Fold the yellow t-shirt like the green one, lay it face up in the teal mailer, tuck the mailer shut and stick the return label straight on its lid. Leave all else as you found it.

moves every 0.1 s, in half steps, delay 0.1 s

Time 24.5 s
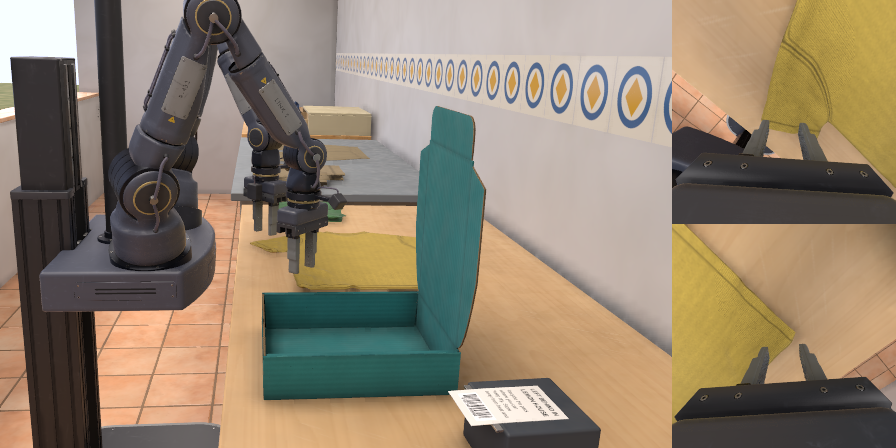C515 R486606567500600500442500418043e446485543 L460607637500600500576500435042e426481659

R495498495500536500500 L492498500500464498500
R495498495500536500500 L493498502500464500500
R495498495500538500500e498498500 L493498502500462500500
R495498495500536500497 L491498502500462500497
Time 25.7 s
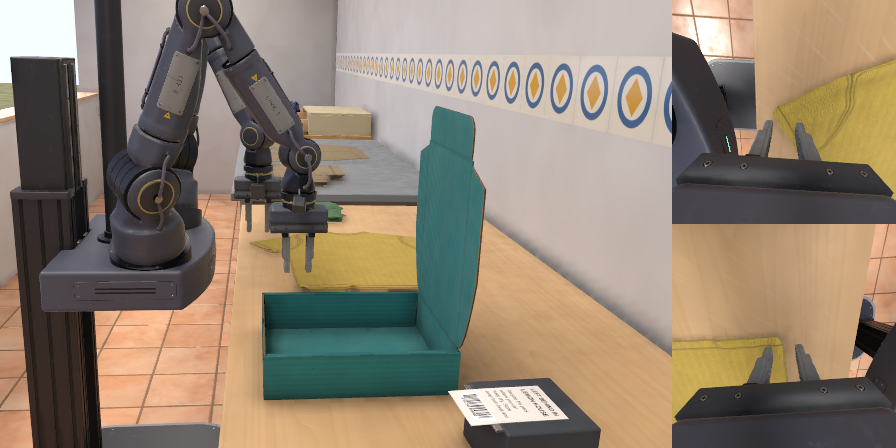C515 R484606563500600500401500488032e443483546 L456606638500600500599500512032e421479653

hold
hold
R503510505 L496510501
R506520508500500500497 L493520502
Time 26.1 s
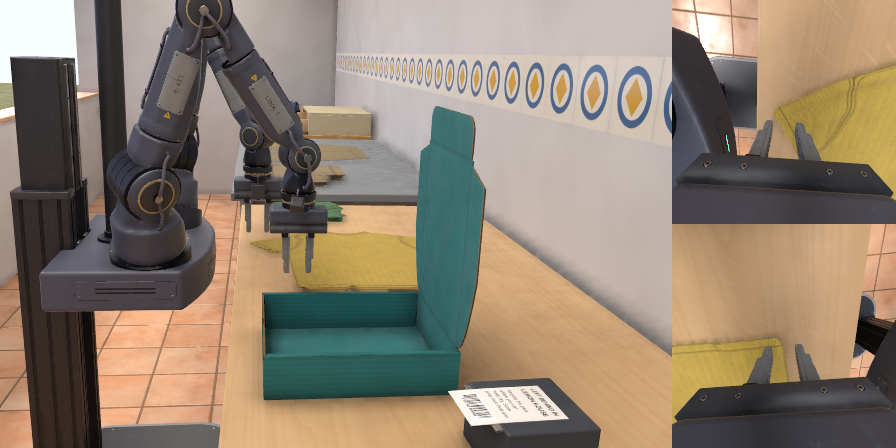C515 R484607563500600500401500488032e444483547 L455607638500600500599500512032e421479653

R508524508 L495524503
R507520506 L495520503
R503516505500498498496 L496518501
R501514502 L496516501
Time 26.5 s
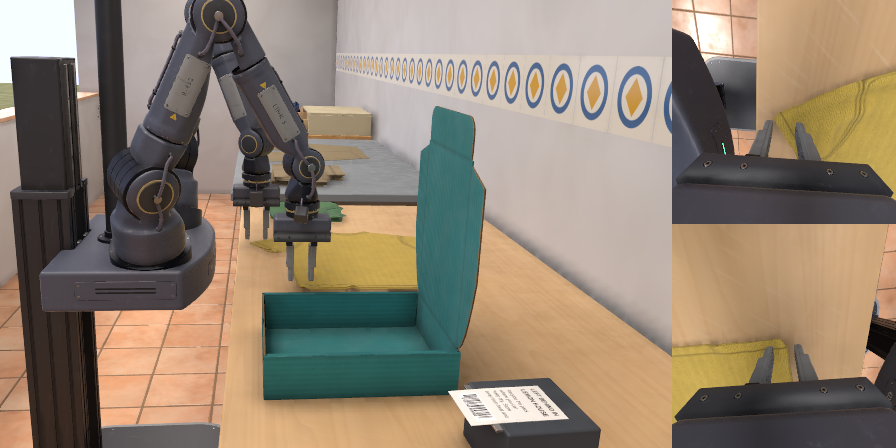C515 R486611564500600500401500488028e449485550 L455612638500600500599500512032e426481650

R500514502500500500500 L496514501
R500512502 L498510500
R500508500 L500508500
R498504500
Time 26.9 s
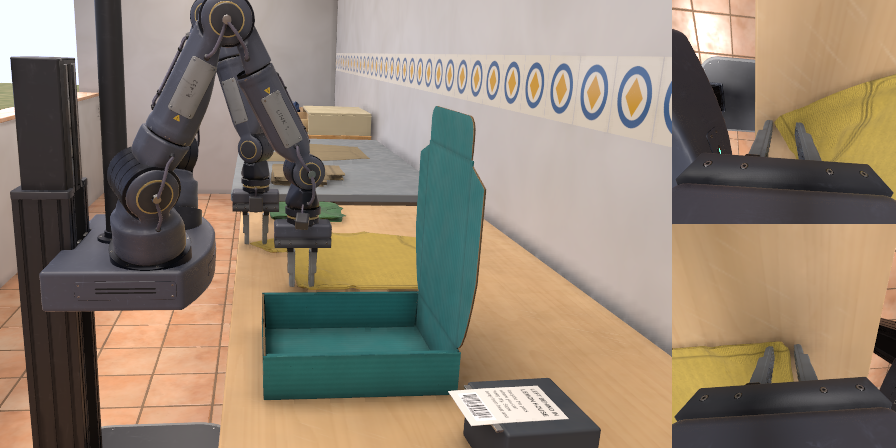C515 R486614565500600500401500488028e451486551 L455614638500600500599500512032e429482648

R498502500 L498502500500500500497
hold
hold
R498500500500500500496 L498502501500500500504
hold
